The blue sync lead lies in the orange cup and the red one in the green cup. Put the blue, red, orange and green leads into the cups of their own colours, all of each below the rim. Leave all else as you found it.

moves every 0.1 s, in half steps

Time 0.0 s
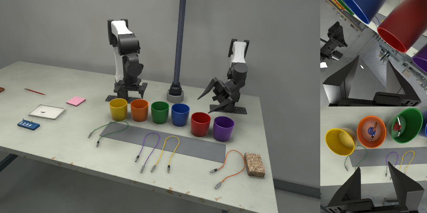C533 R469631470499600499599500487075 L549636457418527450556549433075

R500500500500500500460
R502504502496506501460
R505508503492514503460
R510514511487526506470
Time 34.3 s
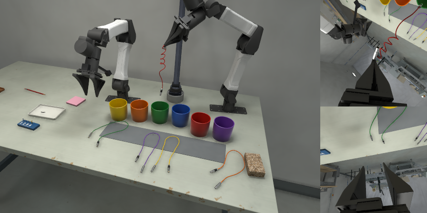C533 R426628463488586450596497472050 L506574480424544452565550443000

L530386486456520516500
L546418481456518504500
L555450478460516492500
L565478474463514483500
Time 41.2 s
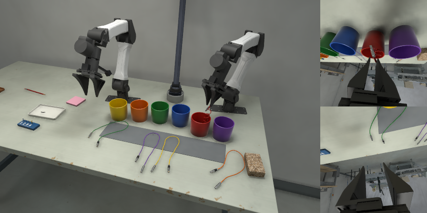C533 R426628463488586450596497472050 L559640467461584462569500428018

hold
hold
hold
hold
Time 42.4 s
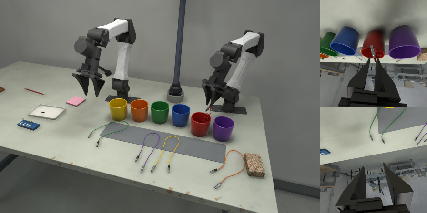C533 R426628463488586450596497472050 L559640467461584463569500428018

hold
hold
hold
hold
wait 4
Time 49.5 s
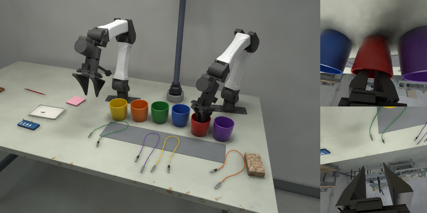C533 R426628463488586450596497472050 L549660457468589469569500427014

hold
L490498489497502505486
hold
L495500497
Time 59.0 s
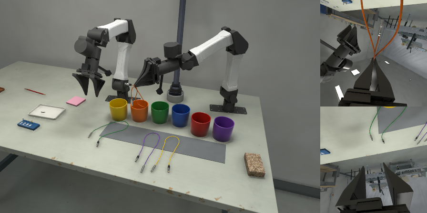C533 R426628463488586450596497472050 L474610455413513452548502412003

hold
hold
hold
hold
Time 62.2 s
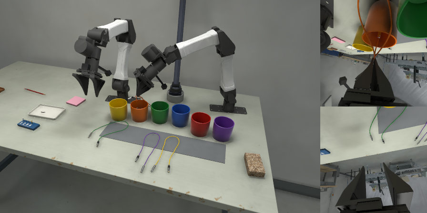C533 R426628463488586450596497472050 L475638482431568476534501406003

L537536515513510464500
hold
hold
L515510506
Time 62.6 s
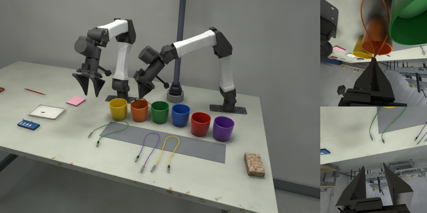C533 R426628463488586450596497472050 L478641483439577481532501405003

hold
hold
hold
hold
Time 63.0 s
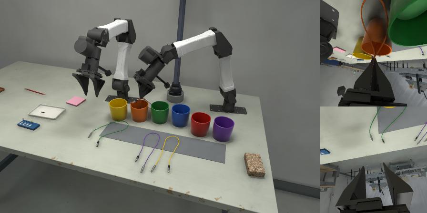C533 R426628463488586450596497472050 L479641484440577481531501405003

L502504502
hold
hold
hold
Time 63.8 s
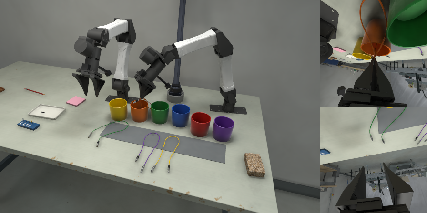C533 R426628463488586450596497472050 L480641484438576480532501405003

L477426483481486549500
L475416479477484554500
L472412476475486554500
L470410474474486556500
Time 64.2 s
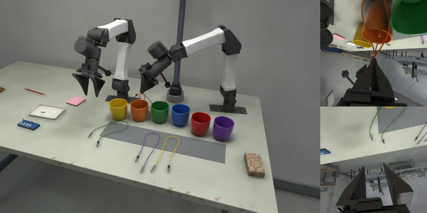C533 R426628463488586450596497472050 L479632483425560470537499407003

L470412472472486555500
L469412468472486555500
L469408464472486557500
L470406458474486556500
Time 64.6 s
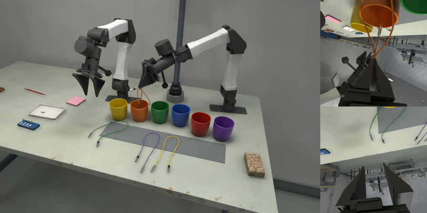C533 R426628463488586450596497472050 L477624479417539460543498410003

L470406458474486556500
L470414462477488552500
L473424469480490543500
L480438477484492533500
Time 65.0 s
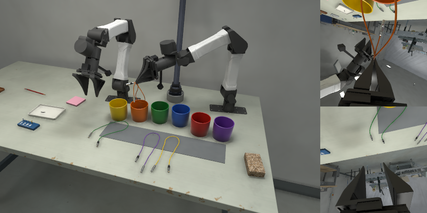C533 R426628463488586450596497472050 L474616475414518453547498412003

hold
hold
hold
L499492494497498505500
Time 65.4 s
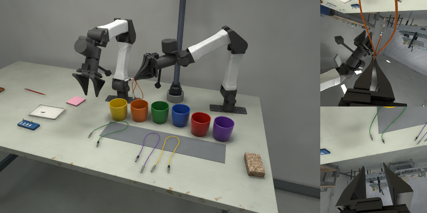C533 R426628463488586450596497472050 L472612474413511452549499413003

hold
hold
hold
hold
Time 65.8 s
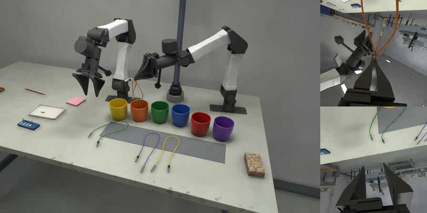C533 R426628463488586450596497472050 L472612474413511452549499413003

hold
hold
hold
hold
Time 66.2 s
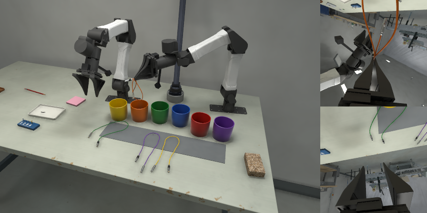C533 R426628463488586450596497472050 L472612474413511452549499413003

hold
hold
hold
hold
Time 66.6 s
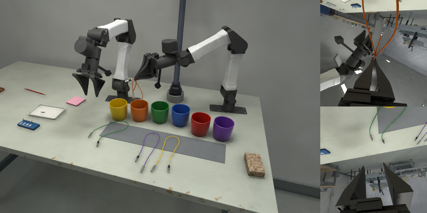C533 R426628463488586450596497472050 L472612474413511452549499413003

hold
hold
hold
hold
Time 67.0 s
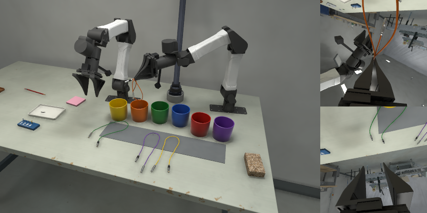C533 R426628463488586450596497472050 L472612474413511452549499413003

hold
hold
hold
hold
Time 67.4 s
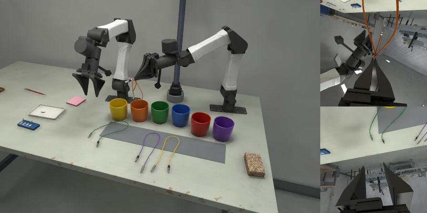C533 R426628463488586450596497472050 L472612474413511452549499413003

hold
hold
hold
hold
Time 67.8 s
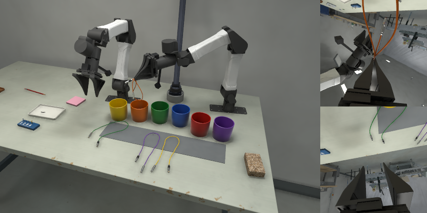C533 R426628463488586450596497472050 L472612474413511452549499413003

hold
hold
hold
hold
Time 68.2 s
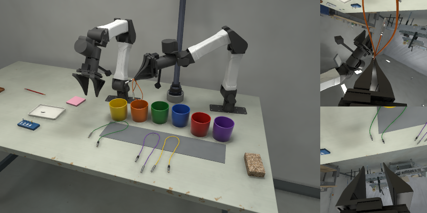C533 R426628463488586450596497472050 L472612474413511452549499413003

L502516502498498500500
L507536507
L510554511500498500500
L512558512500498500500
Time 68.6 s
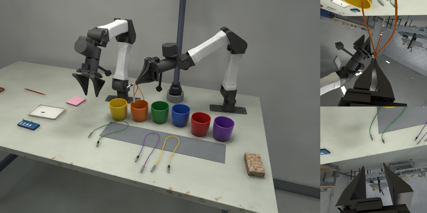C533 R426628463488586450596497472050 L474619475414514452548498413003

L509560517505502495500
L507562523510504488500
L505558523515506480500
L506558525520508471500
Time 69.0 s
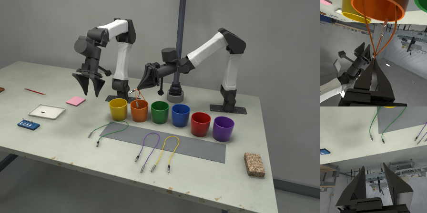C533 R426628463488586450596497472050 L475626478414520454547498412003

L509558523523510460500
L513558522524510454500
L517562522525512448500
L523564521526512444500
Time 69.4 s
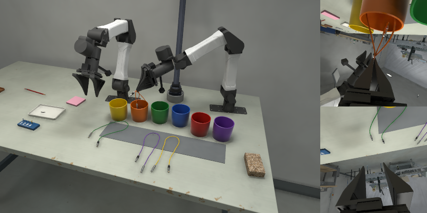C533 R426628463488586450596497472050 L474630480416537460543498410003

L527566522526512442500
L532566524526512440500
L536566523526514440500
L539562521524514440500
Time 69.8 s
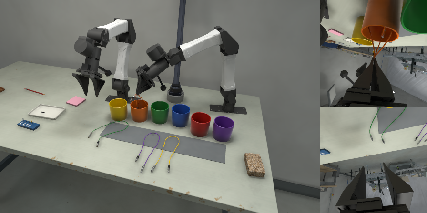C533 R426628463488586450596497472050 L474635481425558468538498407003

L539556519521514447500
L537546517518512455500
L535536515513510466500
hold
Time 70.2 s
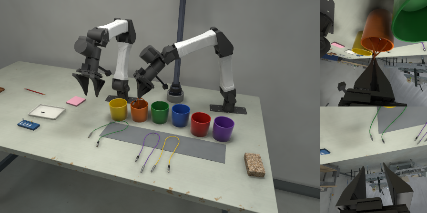C533 R426628463488586450596497472050 L477640482435573477533499406003

L522518509
hold
L508508503
hold
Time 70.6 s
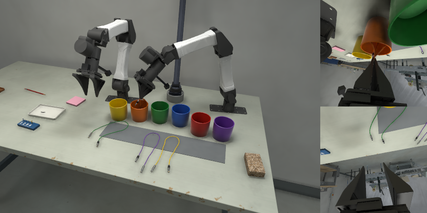C533 R426628463488586450596497472050 L479642483438576478532499405003

hold
hold
hold
hold
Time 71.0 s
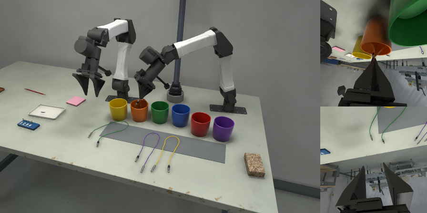C533 R426628463488586450596497472050 L479642483438576479532499405003

hold
hold
hold
L498510500501502494500
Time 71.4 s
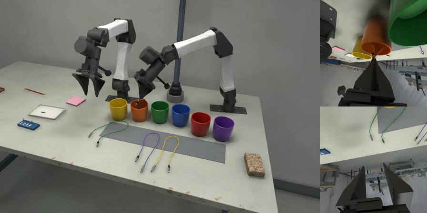C533 R426628463488586450596497472050 L479642483438576479532499405003

L494518499505500489500
L492538497507500479500
L493560497510500470500
L500578498512500468500
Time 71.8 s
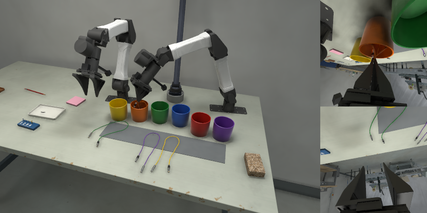C533 R426628463488586450596497472050 L475646482444580480532499405003

L504586501512500468500
L502580502
L496566503
L494544501
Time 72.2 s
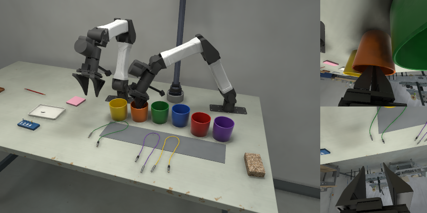C533 R426628463488586450596497472050 L475658482454587483532499405003

L494524501
hold
hold
L492500501501500504515
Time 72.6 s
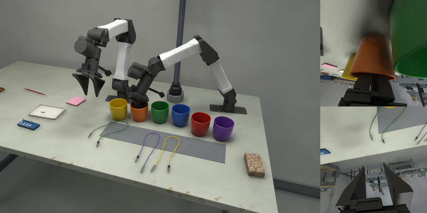C533 R426628463488586450596497472050 L475660482455588483532499405003

hold
hold
hold
hold
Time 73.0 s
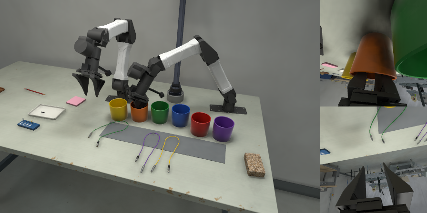C533 R426628463488586450596497472050 L474660482454587483532499405018

L504486501502498500500
L512466500502496498500
L523438503
L533412507
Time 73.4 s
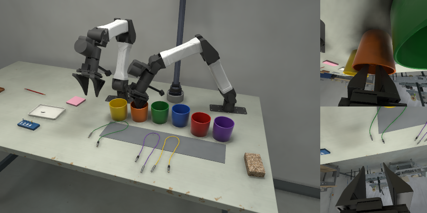C533 R426628463488586450596497472050 L475654482453587483532499405018

L548408513498496502500
L561418519497496507500
L572436524495496509500
L572454524495496511500
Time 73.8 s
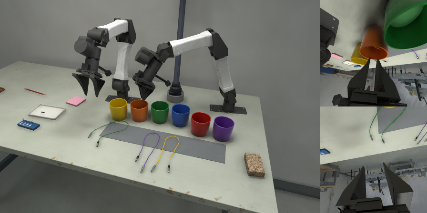C533 R426628463488586450596497472050 L483642485450585482533499405018

L553470517
hold
hold
L496494499499496506500
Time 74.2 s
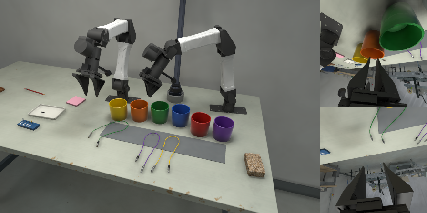C533 R426628463488586450596497472050 L489639487448583481533499406018

hold
R500500498498500500525 L496494499499496504532
R499506494498506500500 L513494490501494504500
R501514492500518502500 L537492478500488502500
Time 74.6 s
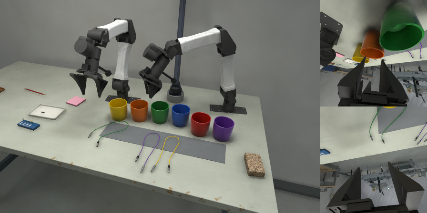C533 R426629463488586450596497472075 L490639486448583480534499406050

R504524487500530502500 L574492469504484499500
R508534485502542502500 L608490466507480495500
R510542484502550502500 L628490459507478493500
R510548484503556504500 L637492454507478491500
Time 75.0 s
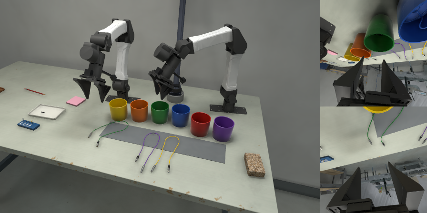C533 R429634461481587455591499459075 L504637480450583476543500410050

R510548484503560504500 L634494450505478491500
R510548482503562504500 L632498447501478494500
R510548486503562504500 L628500447499478494500
R509548493505560503500 L626504448499478494500
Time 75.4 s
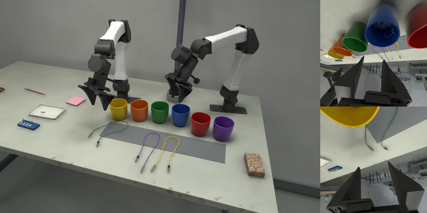C533 R432642460471589465579502439075 L524636471456584469556499417050

R508544499507556505500 L626502448499478496500
R506536501505548505500 L626500449501478496500
R503526504505536503500 L631496453502478498500
L633496457504480497500
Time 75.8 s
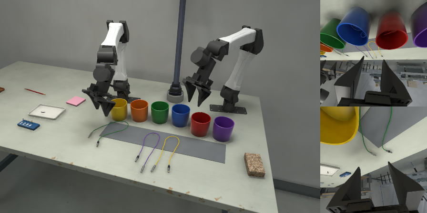C533 R434647460464590474566505425075 L543635461461584461569499428050

R497508507 L631494459506482497500
L629492459506484497500
R499502504500506502500 L625490458506486499500
L623488458506486499500
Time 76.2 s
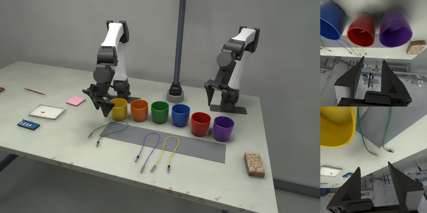C533 R434648460463589475563505422075 L564634452468584456580499440050

L623488456506488501500
L619486455504488501500
L616488451505490503500
L612488450503490504500
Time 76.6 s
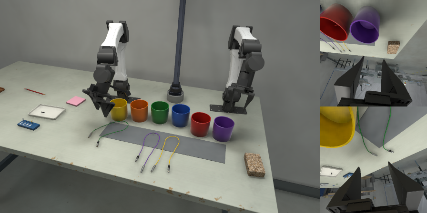C533 R434648460463589475563505422075 L584631444475585453588500453050

L597490456501494504500
L576492465501496504500
L547494479
hold
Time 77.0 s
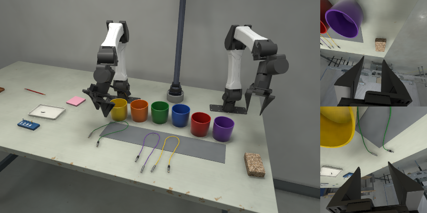C533 R434648460463589475562505422075 L597630438477584452591501458050

hold
L498500502
hold
R493516493500500500500
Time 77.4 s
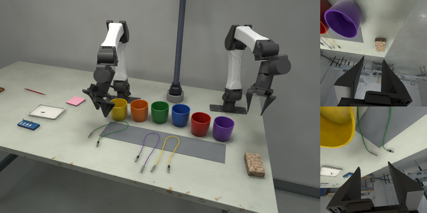C533 R434648460463589475562505422075 L597630438476584452590501457050

R487538478498498500500
R480564460496496499500
R474584443492494499500
R477590441
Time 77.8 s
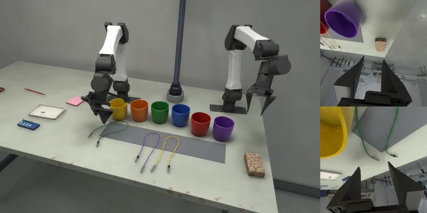C533 R431658458463590479562507422075 L597630438476584452590501457050

R482586444
R489568453
R495550462486494502500
R498536470
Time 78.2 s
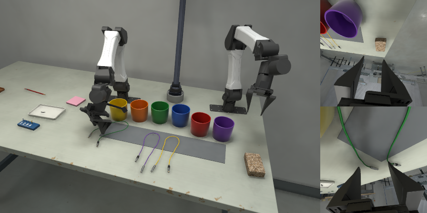C533 R429669454463590476563505423075 L597630438476584452590501457050

R499528478
R498520484
hold
hold
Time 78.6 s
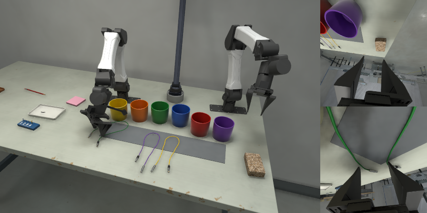C533 R429671453463589474564504423075 L597630438476584452590501457050

R501506490
R501506492496500499460
R501506492496502499460
R501506494498502500460
R496504503502502502460
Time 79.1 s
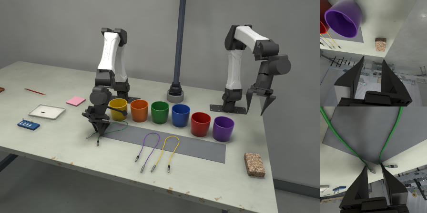C533 R430671450465589471564500423030 L597630438476584452590501457050

R495504509505502503490
R490506518509502505495
R492506517509502505495
R498506512506500501492
